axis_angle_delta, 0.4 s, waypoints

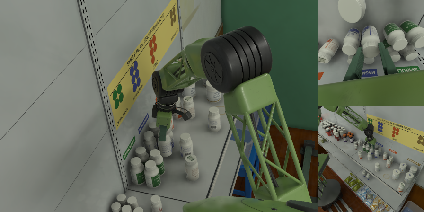R 801 99 110, 9 15 -98, -85 52 0, 36. Base. Camera -299 449 1145, 75 -24 -61, -38 -92 -11

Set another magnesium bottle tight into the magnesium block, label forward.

position: 0.6 0.2 0.0; rotation: 0.00 0.00 -1.00 29.7; gripper: 2.8
